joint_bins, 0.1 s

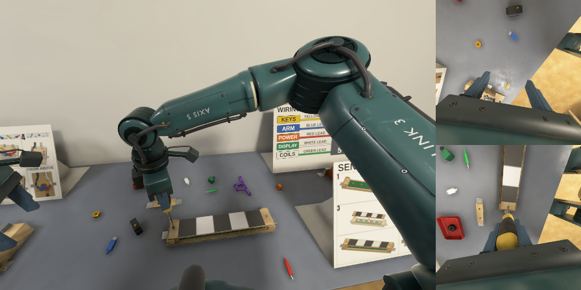R joints 116 -3 -108 92 -62 71 156, 366 95 188, -1 3 -100, -95 -33 0, 29. L joints 114 87 -100 123 -81 101 -36, 330 378 212, 0 1 -100, -96 -29 0, 76. Torso joints 423. Base. Head -8 34. Camera 116 -12 519, 82 -11 -56, -14 -99 0

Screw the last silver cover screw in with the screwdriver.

129 127 128 128 128 128 130 0 128 128 128 128 128 128 128 176 128 128 128 128 128 128
